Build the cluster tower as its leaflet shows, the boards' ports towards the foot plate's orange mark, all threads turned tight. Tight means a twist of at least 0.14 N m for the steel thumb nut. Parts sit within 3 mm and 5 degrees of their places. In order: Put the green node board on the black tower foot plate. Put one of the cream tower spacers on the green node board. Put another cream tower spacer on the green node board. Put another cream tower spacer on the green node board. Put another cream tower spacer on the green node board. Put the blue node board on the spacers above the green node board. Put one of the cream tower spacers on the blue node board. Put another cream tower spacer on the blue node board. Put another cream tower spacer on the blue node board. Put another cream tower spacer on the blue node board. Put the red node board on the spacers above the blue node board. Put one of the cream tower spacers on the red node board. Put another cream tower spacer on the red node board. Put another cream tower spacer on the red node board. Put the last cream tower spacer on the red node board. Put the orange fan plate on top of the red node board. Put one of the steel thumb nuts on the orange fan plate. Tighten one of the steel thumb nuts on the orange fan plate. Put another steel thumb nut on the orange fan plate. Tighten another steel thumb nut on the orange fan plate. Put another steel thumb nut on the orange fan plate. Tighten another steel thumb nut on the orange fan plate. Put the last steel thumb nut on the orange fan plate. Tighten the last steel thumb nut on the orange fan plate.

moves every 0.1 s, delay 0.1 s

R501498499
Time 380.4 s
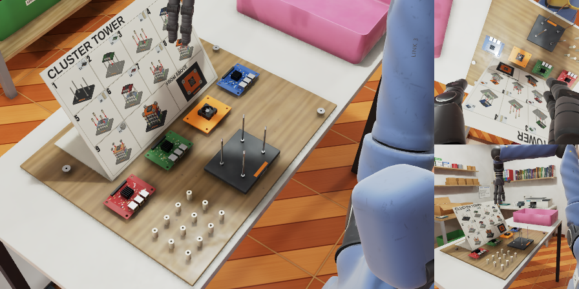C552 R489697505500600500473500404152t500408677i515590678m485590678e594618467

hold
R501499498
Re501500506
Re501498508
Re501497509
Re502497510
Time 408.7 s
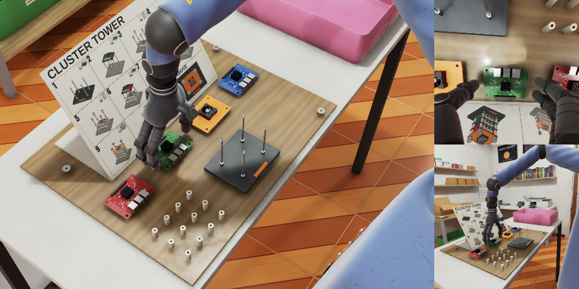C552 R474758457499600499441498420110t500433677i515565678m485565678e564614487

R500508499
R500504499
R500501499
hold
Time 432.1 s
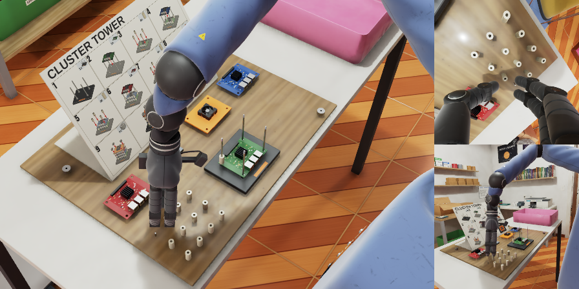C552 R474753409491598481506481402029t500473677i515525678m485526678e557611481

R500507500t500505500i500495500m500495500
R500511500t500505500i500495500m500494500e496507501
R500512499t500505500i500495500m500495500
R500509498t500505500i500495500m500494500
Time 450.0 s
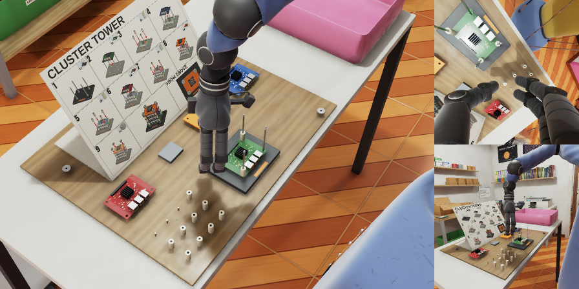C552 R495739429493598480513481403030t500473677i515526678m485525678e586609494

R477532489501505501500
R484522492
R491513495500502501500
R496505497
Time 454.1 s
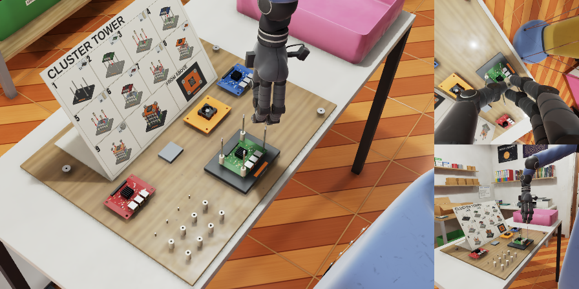C552 R529726454494598480523481404000t500490677i515515679m485507676e635603496

R501499500500499499500t500502499i500494498m500502501
hold
hold
hold
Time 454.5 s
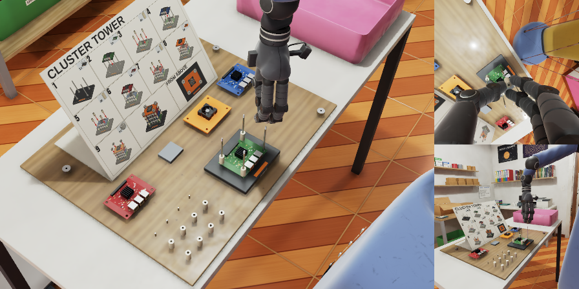C552 R529726454495598479524481405000t500489677i515515679m485509677e635603496

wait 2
R499501499
R499503500
R499506501499500501500
R500508500
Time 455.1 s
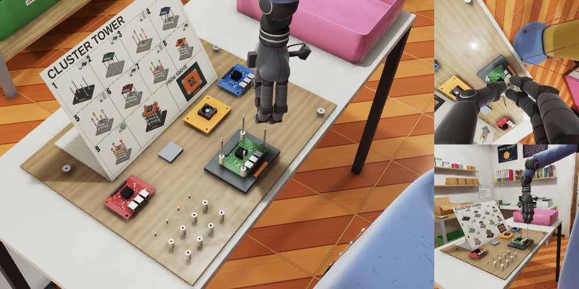C552 R529728455495598479524481405000t500489677i515515679m485509677e635604497

R500509500
R499507499
R499504498
R500502498
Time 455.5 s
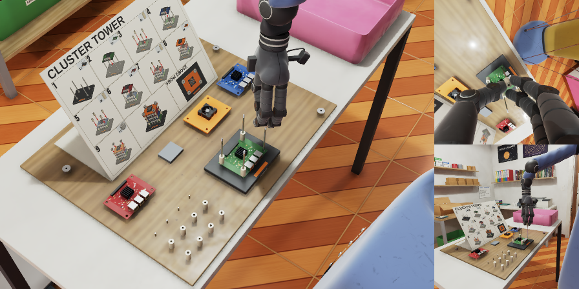C552 R529731455494597478524480405000t500489677i515515679m485509677e634606498

hold
hold
hold
R500500499
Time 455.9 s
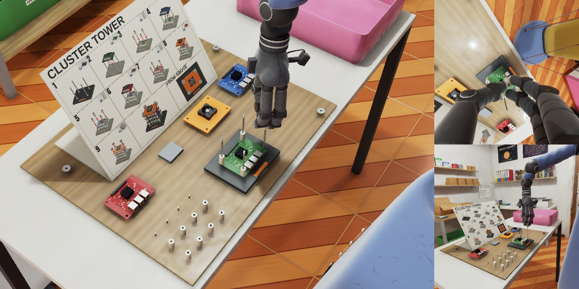C552 R529731455494597478524480405000t500489677i515515679m485509677e634606498

R500503499
R500509498
R499514498e496508505
R499519499e494511506
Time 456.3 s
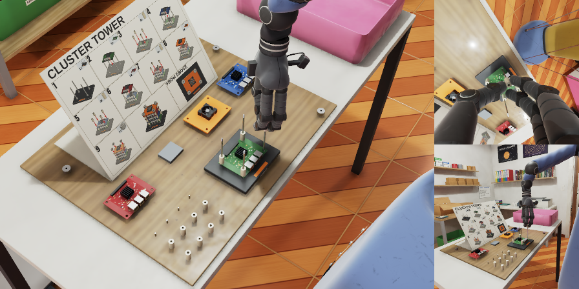C552 R529735455494597478524480405000t500489677i515515679m485509677e632608499

R500523499e494514508
R501526499500501500500e493516509
R500525499
R500521499
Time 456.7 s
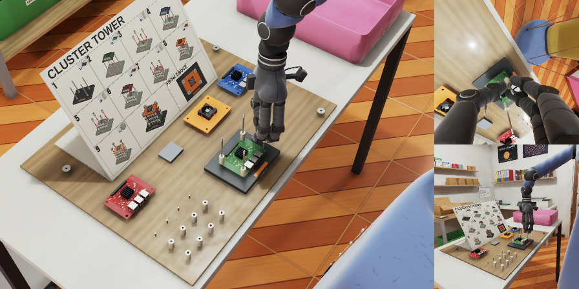C552 R529746455494597478523480405000t500489677i515515679m485509677e628614503

R500517500
R500511499
R500505499
R500501499
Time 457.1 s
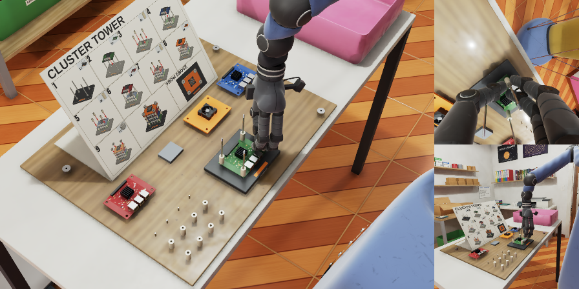C552 R529752455494597478523480405000t500490677i515515679m485509677e627618505

hold
hold
R500498499t500502499i500495498
R500497499t500501500i500498499
R500494499t500499500i500501500m500501500
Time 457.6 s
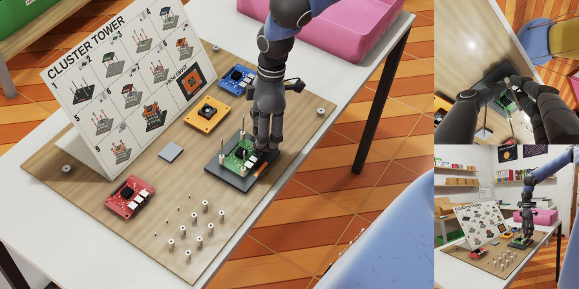C552 R529752455494597478523480405000t500489677i515515679m485509677e627618505

R500489499t500498500i500502500m500503500
R500480499t500496500i500503500m500504500e507489494
R499472499t500495500i500504500m500505500e510484492
R499464498t500487500i500510500m500512501e513482490
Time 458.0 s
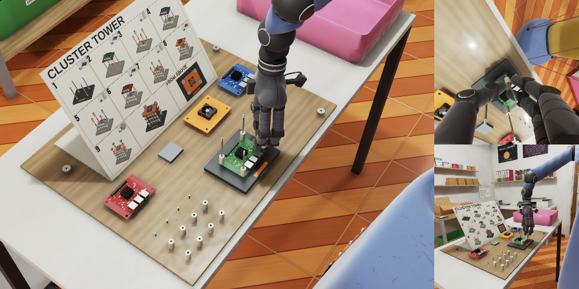C552 R529744455494597478523480405008t500485677i515519679m485512677e630613502

R499459498t500481500i500517499m500520501e515481488
R500458499500499500500t500476500i500523499m500526501e515480487
R499461501t500474499i500526499m500528500
R497470508501497499500t500473500i500527500m500528500
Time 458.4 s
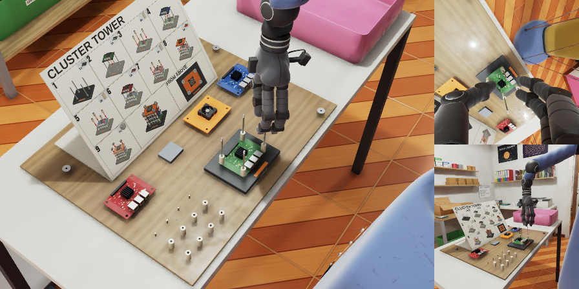C552 R529726456493597479524481405067t500455677i515546678m485543678e636604497

R496483517502494499500t500480500i500517500m500520500
R494499528503490499500t500489500
R493511536504487499500e483498500
R492518540504486499500e478500501
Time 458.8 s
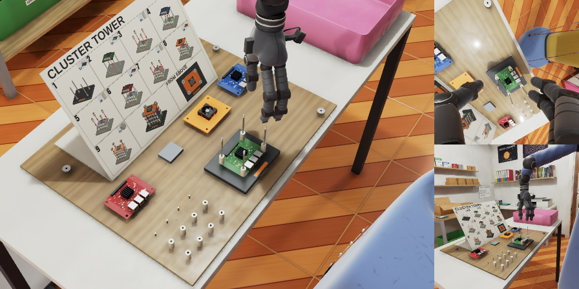C552 R527727469498598482539484409095t500440677i515558678m485558678e632601495

R491521542505486499500e481512508
R492522543506486500500e483523514
R493522543506485500500e484521513
R492522543506485501500e486525514
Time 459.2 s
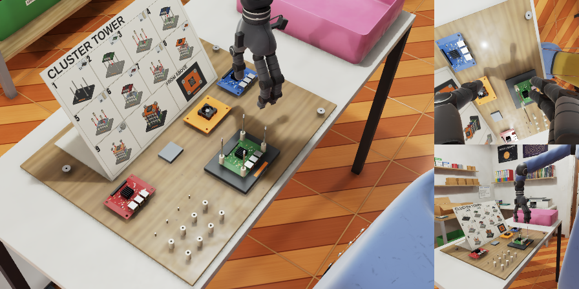C552 R524735486502599487555488417096t500440677i515559678m485558678e625608499

R491523543506485501500e487524513
R492522543506486501500e487519510
R492521542507486501500e490525512
R493520539506487501500e493526512
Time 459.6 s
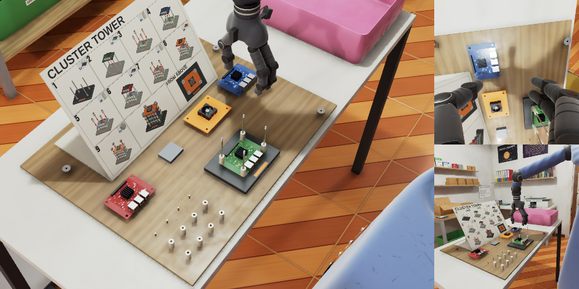C552 R520744505502600494572494431096t500440677i515559678m485558678e620617504

R495518534505489502500e494516507
R496511523504492501500e495508504
R497506513503495501500e496507503
R498502505
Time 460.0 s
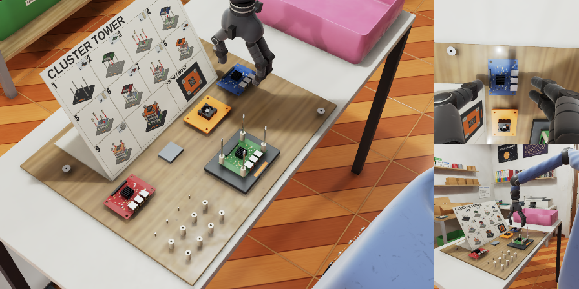C552 R519751517502600498580498441096t500440677i515559678m485558678e618621506

hold
hold
hold
hold
R499501499t500505500i500496500m500496500
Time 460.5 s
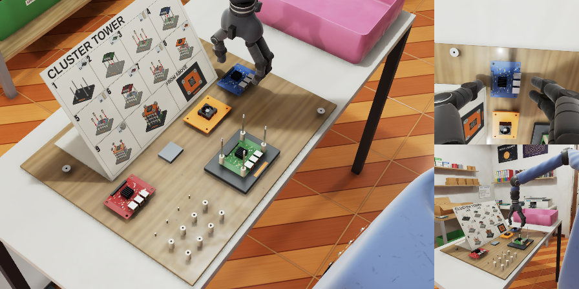C552 R519751517501600499580498440096t500440677i515559678m485558678e618622506

R499503499
R499507499i500496500m500496500
R498510499t500502500i500496500m500496500
R499513499t500502500i500496500m500496500e498518507
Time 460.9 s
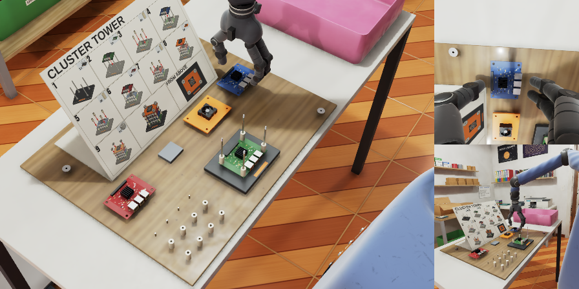C552 R518753517501600499580499440087t500445677i515555678m485555678e617624507

R499513499t500504500i500496500m500495500e501525510
R500510499t500504500i500495500m500495500e502521508
R500507498t500504500i500495500m500495500
R500503498t500504500i500495500m500495500
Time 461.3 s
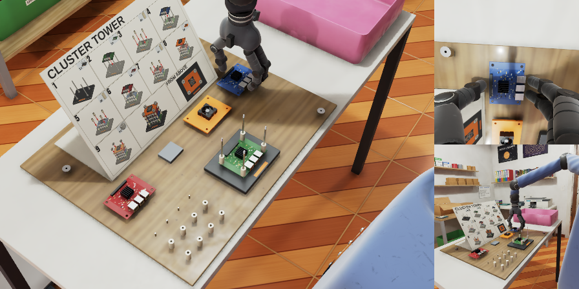C552 R518759517501600499580498440078t500449677i515550678m485549678e618631510

Rt500505500i500495500m500495500
R500499499t500505500i500495500m500495500
Rt500500499i500495500m500500499
Rt500502499i500498499m500498499
Rt500506499i500497499m500496499
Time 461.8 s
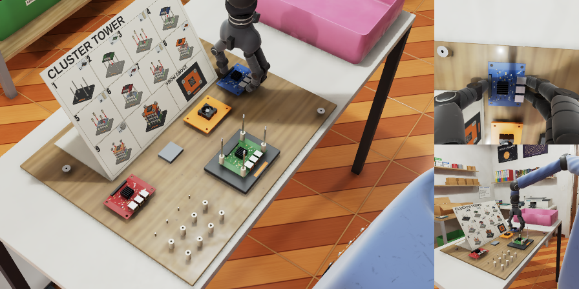C552 R518759517501600499580499440071t500451677i515545679m485546678e618631510

Rt500509499i500496499m500494499
R500497498m500495500
R500492497i500495500m500494500
R499487494i500494500
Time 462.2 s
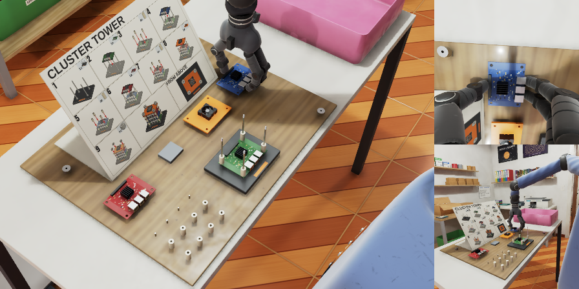C552 R518759517501600499580499440069t500453676i515545678m485545678e618630510

R499478487
R499470479
R499462472
R500460467e502474489
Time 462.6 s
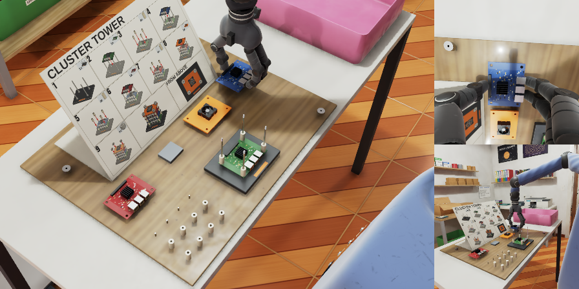C552 R518749511501600499580499440069t500453676i515544678m485544678e620624507

R499458465e500467485
R499460464e500471486
R499466461e500479489
R499474457
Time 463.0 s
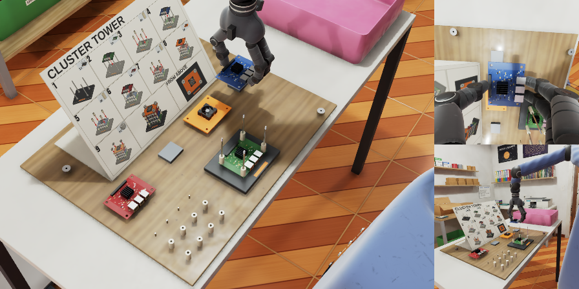C552 R518731494501600500580500440069t500453676i515544678m485544678e621611501

R499484453
R499492449
R498497446e486494496
R498498445
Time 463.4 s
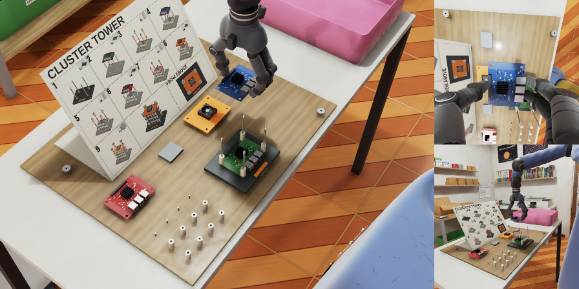C552 R517727476501600500580500440069t500453676i515544678m485544678e617607499

R499499445
R499501447
R499503455e481498496
R499504465
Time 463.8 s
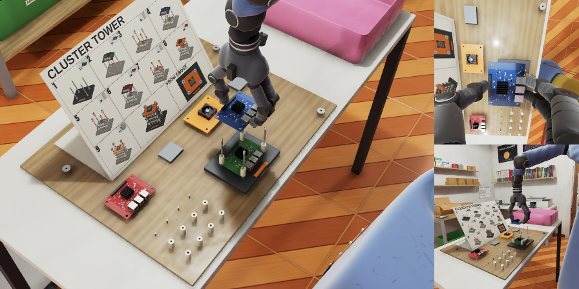C552 R517727454501600500580500440069t500453676i515544678m485544678e608605496

R499504478
R500504488
R500502495
hold
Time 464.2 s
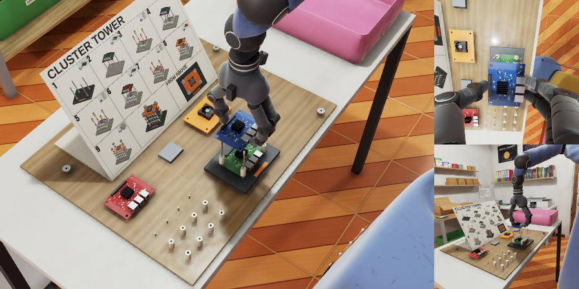C552 R517729446501600500580499440069t500453676i515544678m485544678e605605496

hold
hold
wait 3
R501500500
R502501502
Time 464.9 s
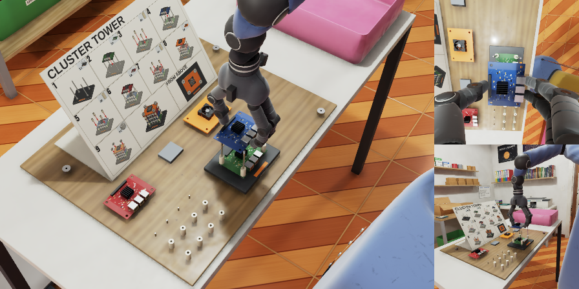C552 R517730446501600499580499440069t500453676i515544678m485544678e605605496

R504502505
R506504506501500501500
R505505505
R503505503500500501500
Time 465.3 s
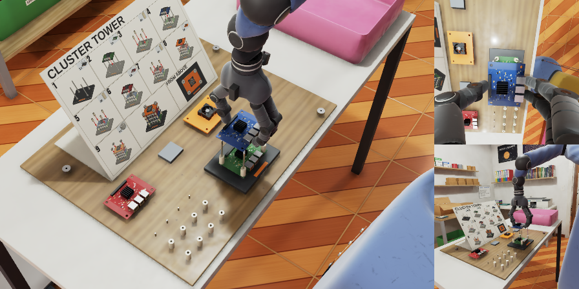C552 R519731449500600500580500441069t500453676i515544678m485544678e608607498

R501505500
R500505499
R499504499
hold
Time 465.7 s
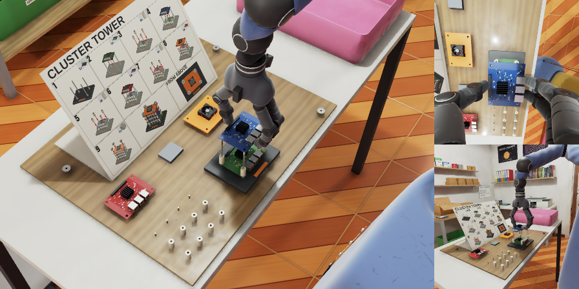C552 R519734450499600499580500441069t500453676i515544678m485544678e608609499

R500500498
hold
hold
hold
